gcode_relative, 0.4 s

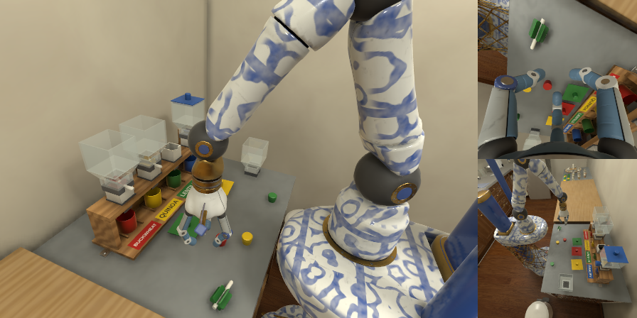R 394 116 157, 2 0 -100, 99 -17 2, 45, tips 0 -31 147, 26 15 146, -26 15 146. Base. Camera 211 476 609, 27 -82 -51, -93 -35 7

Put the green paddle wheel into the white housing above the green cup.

G91 G1 X-47.2 Y34.4 Z-61.9 A0.0 B0.7 C-0.6 S45.1
